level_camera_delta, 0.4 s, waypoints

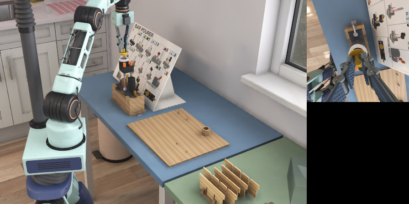R -143 703 1860, 0 100 1, 85 0 53, 15. Base. Camera 1001, 0 48 88, 100 -1 0

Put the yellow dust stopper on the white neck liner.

R500506500503500502493 B500500500
